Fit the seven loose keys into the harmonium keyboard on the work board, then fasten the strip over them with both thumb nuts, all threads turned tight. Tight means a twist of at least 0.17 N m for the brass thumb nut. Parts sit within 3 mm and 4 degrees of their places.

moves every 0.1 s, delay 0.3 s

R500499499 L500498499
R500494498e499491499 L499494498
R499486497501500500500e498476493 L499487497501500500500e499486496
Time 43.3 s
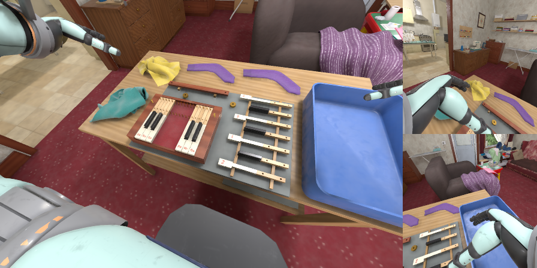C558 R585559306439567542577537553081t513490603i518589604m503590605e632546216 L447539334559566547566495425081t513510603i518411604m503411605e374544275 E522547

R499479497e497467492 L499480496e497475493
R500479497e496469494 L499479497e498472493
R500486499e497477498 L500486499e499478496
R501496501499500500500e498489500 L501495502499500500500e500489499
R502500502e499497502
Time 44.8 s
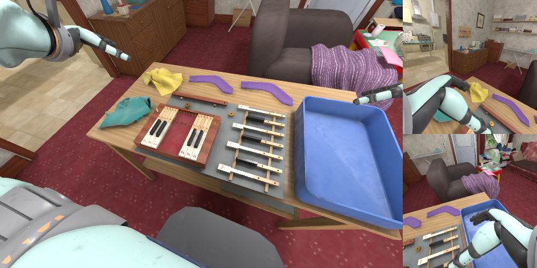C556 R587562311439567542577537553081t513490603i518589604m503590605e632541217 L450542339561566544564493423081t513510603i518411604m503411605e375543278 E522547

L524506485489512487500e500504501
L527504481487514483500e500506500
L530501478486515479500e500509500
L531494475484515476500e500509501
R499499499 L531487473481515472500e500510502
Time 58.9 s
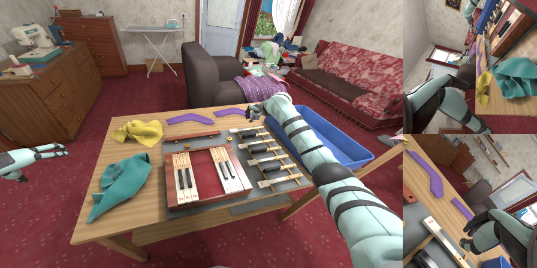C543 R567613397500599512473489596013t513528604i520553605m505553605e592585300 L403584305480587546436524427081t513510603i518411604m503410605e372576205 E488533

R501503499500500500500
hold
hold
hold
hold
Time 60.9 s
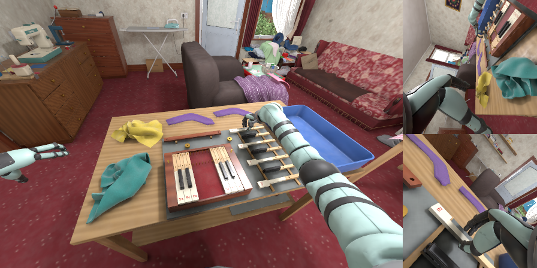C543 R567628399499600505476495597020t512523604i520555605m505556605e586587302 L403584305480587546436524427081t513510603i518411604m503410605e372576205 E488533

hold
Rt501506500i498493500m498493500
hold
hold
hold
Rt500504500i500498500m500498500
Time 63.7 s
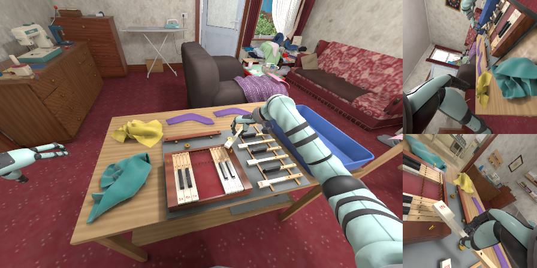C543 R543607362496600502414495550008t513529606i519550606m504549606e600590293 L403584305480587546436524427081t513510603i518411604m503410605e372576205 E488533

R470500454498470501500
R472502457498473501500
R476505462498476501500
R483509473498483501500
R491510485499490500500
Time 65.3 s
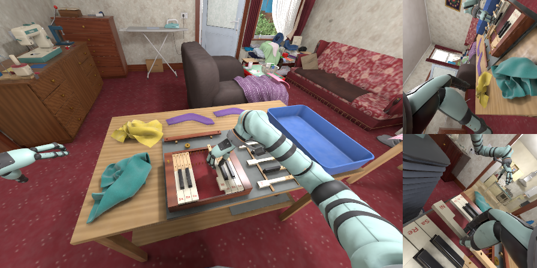C543 R520613327497600496403496475008t513529606i519550606m504549606e594595293 L403584305480587546436524427081t513510603i518411604m503410605e372576205 E488533

R500506498501500499500
R501507499e495507497
R501506500
R500504499
hold
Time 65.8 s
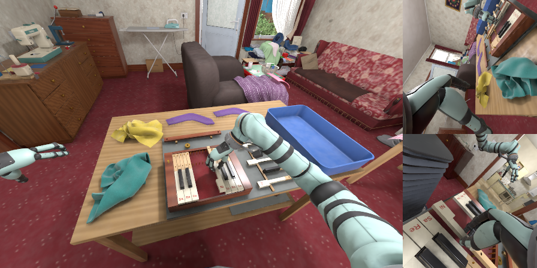C543 R520616327501600498403500474008t513529606i519550606m504549606e594596293 L403584305480587546436524427081t513510603i518411604m503410605e372576205 E488533

hold
hold
R501499500
R501500500500500499500
R501500499
R501500499
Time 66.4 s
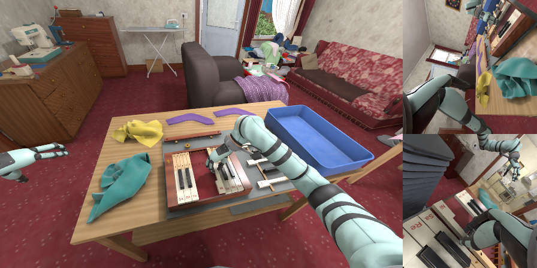C543 R520618327501600498403500474008t513529606i519550606m504549606e593598292 L403584305480587546436524427081t513510603i518411604m503410605e372576205 E488533

hold
hold
hold
Rt498489499i500508500m500509500
Rt499489499m501508499
Rt499489499m501508499
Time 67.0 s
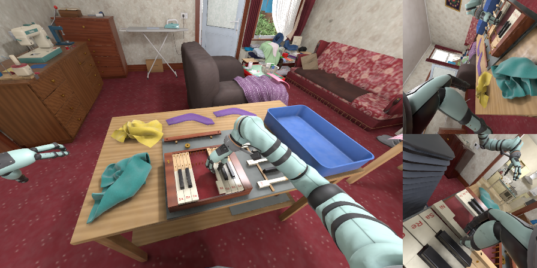C543 R520619327502600498403501474008t513529606i519550606m504549606e593598292 L403584305480587546436524427081t513510603i518411604m503410605e372576205 E488533

Rt499488499i500504500m500504500
Rt499486500i500499500m500500501
Rt500487501
Rt502493502
Rt502495502
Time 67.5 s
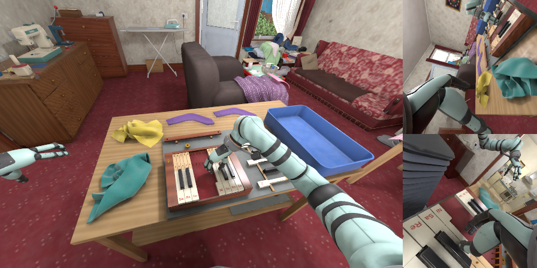C543 R520619327501600498403501474022t512523604i519557606m505558605e593598292 L403584305480587546436524427081t513510603i518411604m503410605e373576205 E488533

Rt502495502
Rm499499500
hold
hold
R503488499t499500500i501500500m501500499
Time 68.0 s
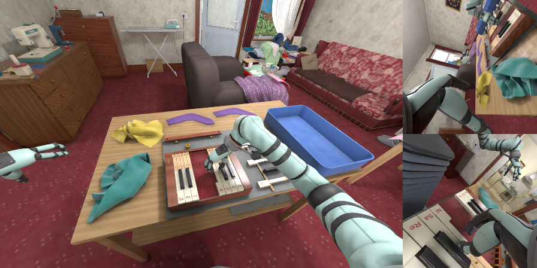C543 R520618327501600498403501474021t513523604i519556605m505557606e593598292 L403584305480587546436524427081t513510603i518411604m503410605e373576205 E488533

R505477500501502501500
R515474504504510502500t499501500
R527477508506520503500t500501500
R534485509507525505500e527506475
R536493509508526505500e523513468
R536498510507527504500e520513467
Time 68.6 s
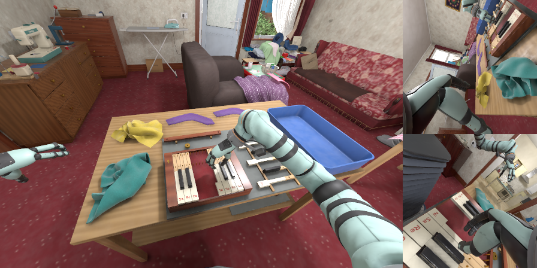C543 R523611328500600501402501481021t512522604i520556606m505556605e597594292 L403584305480587546436524427081t513510603i518411604m503410605e372576205 E488533

R536499511506528504500e517511468
R537500512504528504500e514510471
R537500512502528504500e511508475
R537499513500528503500e509504480
R537499513498528503500e507501486
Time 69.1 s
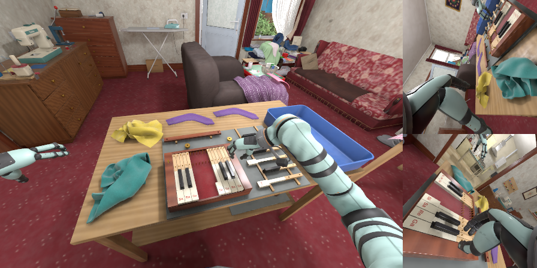C543 R541607335496599515405491530021t512523605i520556606m505556605e609599276 L403584305480587546436524427081t513510603i518411604m503410605e372576205 E488533

R537499513496529502500e507498491
R536501513494529502500e506496495
R536504513493528502500e505496497
R535511512493527502500
R529523509495522501500
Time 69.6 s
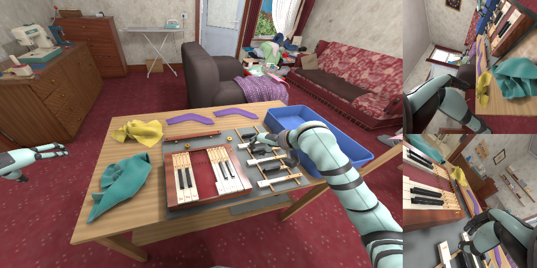C543 R562607343498599515435487575021t512523605i520556606m505556605e615600266 L403584305480587546436524427081t513510603i518411604m503410605e372576205 E488533

R520531507498515500500
R510528503499509500500
R503520500
R501511499
R500504499
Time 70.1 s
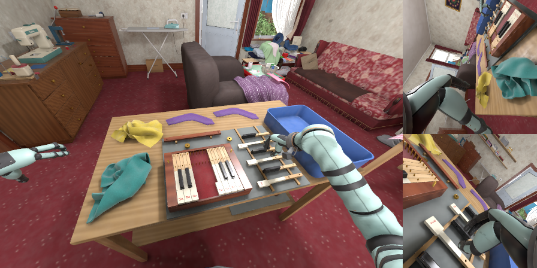C543 R578617349499600505473494596021t512523605i520556606m505556605e615602263 L403584305480587546436524427081t513510603i518411604m503410605e372576205 E488533

hold
hold
hold
R501508499
R502516500500500501500e492511495
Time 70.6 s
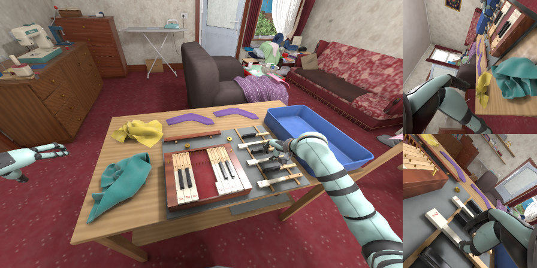C543 R579623349499600505476495597021t512523605i520556606m505556605e614604261 L403584305480587546436524427081t513510603i518411604m503410605e372576205 E488533

R501516500
R500511499
R500505499
hold
hold
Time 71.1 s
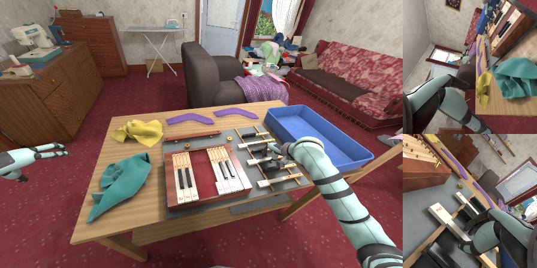C543 R579629349498600505476495597021t512523605i520556606m505556605e611607259 L403584305480587546436524427081t513510603i518411604m503410605e372576205 E488533

hold
Rt501507500i498493500m498493500
hold
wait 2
Rt500504499i500497499m500497500
Rt500506499i500496498m501496500
